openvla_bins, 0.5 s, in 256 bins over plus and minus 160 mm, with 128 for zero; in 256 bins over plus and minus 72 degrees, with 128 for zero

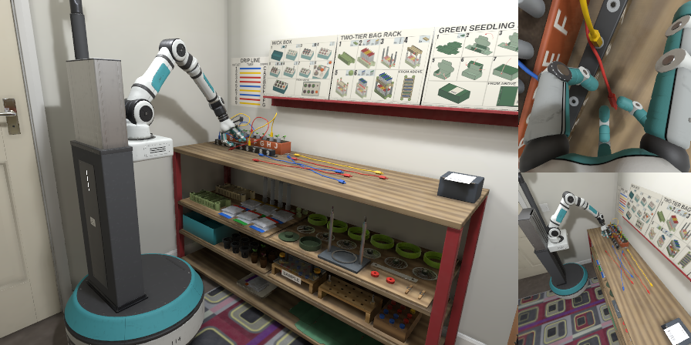R -134 -166 1905, 41 88 24, -87 46 -17, 40, tips 0 -28 133, 112 -36 130, 16 23 133, -17 22 132, -111 -36 131. Base. Camera 1173, 2 -96 -27

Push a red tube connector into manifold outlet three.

133 143 132 128 130 129 63 128 129 127 128 128 128 128 127 128 129 127 128 128 128 128 128 128 128
